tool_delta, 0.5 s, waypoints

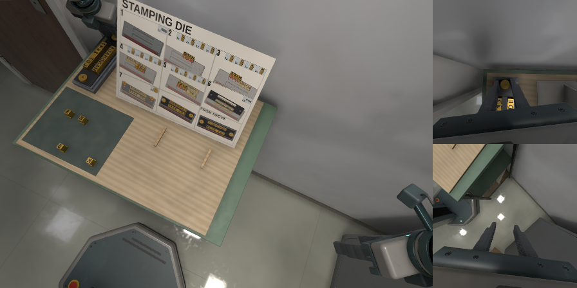R 344 511 -32, -1 100 1, 98 0 18, 50. L -280 660 616, 8 96 28, 97 0 -26, 32. Base. Camera 717, 10 94 34, 99 -10 0

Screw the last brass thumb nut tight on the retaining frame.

R500500501 L500500500502501491468 B500500500
